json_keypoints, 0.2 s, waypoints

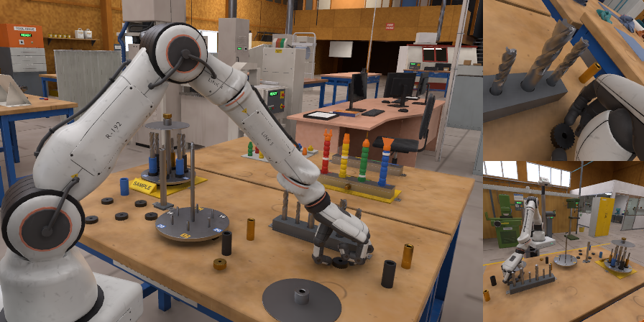R 540 -474 -1, 0 0 -100, 34 -94 0, 25, tips 23 34 155, 24 98 156, 9 62 105, -14 57 94, -30 55 84. Base. Camera -402 -498 539, 91 30 -28, 32 -95 3
{"arm": {"points": [539.6, -474.4, 118.8, 532.1, -453.0, -1.1, 547.3, -495.3, -1.2], "thumb": [23.4, 34.0, 155.0], "index": [23.9, 98.3, 156.5], "middle": [8.5, 62.1, 105.4], "ring": [-13.6, 57.0, 93.7], "little": [-30.2, 55.0, 84.4]}, "base": [0.0, 0.0, 0.000]}

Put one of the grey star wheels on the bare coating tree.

{"arm": {"points": [539.6, -474.3, 118.6, 532.9, -455.1, -1.3, 546.5, -492.9, -1.4], "thumb": [23.7, 35.5, 155.1], "index": [24.3, 93.6, 156.4], "middle": [8.5, 62.1, 105.0], "ring": [-13.7, 57.2, 94.3], "little": [-30.0, 55.0, 84.4]}, "base": [-0.4, -0.3, 0.000]}
